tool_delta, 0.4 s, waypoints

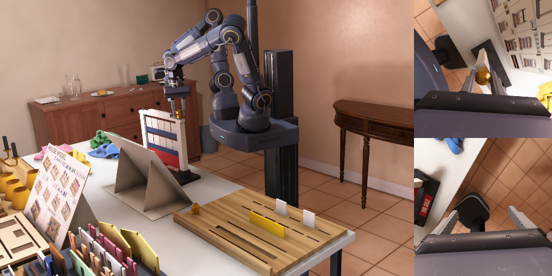R -219 440 2259, 0 100 0, 19 0 98, 110. L -150 416 1761, 0 100 0, -99 0 -14, 30. Base. Camera 737, -2 29 96, 100 7 0

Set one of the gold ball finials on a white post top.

R500500500500500500500 L500500502500500596470 B500500500
